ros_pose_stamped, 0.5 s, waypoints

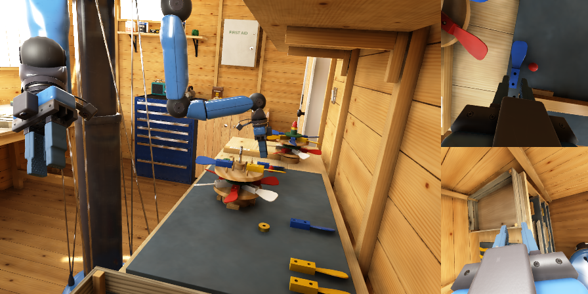R 506 -372 255, 64 -23 -73, -73 -48 -49, 30. L 341 507 74, 21 12 -97, 51 -86 0, 26. Base. Camera 1003 -512 432, -64 72 -27, 73 68 8
right_pose: {position: {x: 0.5057, y: -0.3715, z: 0.2548}, orientation: {x: -0.782, y: 0.502, z: -0.359, w: 0.081}}
right_gripper: {position: 0.0297}
left_pose: {position: {x: 0.3408, y: 0.5067, z: 0.0738}, orientation: {x: -0.957, y: -0.264, z: -0.118, w: 0.031}}
left_gripper: {position: 0.0257}
base: {forward: 0.0000, left: 0.0000, turn_left: 0.000}

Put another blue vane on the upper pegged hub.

right_pose: {position: {x: 0.5056, y: -0.3713, z: 0.2547}, orientation: {x: -0.783, y: 0.502, z: -0.359, w: 0.081}}
left_pose: {position: {x: 0.3397, y: 0.5048, z: 0.0368}, orientation: {x: -0.956, y: -0.268, z: -0.118, w: 0.032}}
left_gripper: {position: 0.0000}
base: {forward: 0.0001, left: -0.0001, turn_left: 0.000}
